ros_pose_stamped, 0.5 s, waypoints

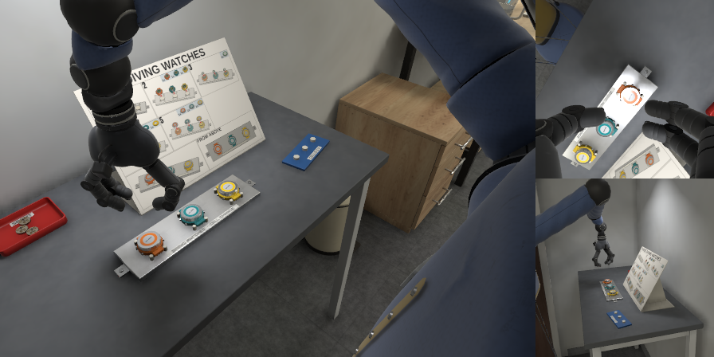R 611 77 1029, 0 1 -100, 84 54 1, 47, tips 0 -36 159, 15 34 160, -15 34 160. Base. Camera 109 281 1511, 51 -56 -65, -74 -68 0
pose: {position: {x: 0.6108, y: 0.0775, z: 1.0287}, orientation: {x: -0.479, y: -0.878, z: -0.004, w: 0.000}}
gripper: {position: 0.0470}
thumb: {thumb_x: 0.0000, thumb_y: -0.0356, thumb_z: 0.1590}
index: {index_x: 0.0152, index_y: 0.0340, index_z: 0.1602}
middle: {middle_x: -0.0152, middle_y: 0.0338, middle_z: 0.1599}
base: {forward: 0.0000, left: 0.0000, turn_left: 0.000}

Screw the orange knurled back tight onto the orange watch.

pose: {position: {x: 0.6087, y: 0.0775, z: 1.0288}, orientation: {x: -0.479, y: -0.878, z: -0.003, w: 0.001}}
thumb: {thumb_x: 0.0000, thumb_y: -0.0354, thumb_z: 0.1590}
index: {index_x: 0.0152, index_y: 0.0335, index_z: 0.1601}
middle: {middle_x: -0.0152, middle_y: 0.0336, middle_z: 0.1607}
base: {forward: 0.0001, left: 0.0001, turn_left: 0.000}
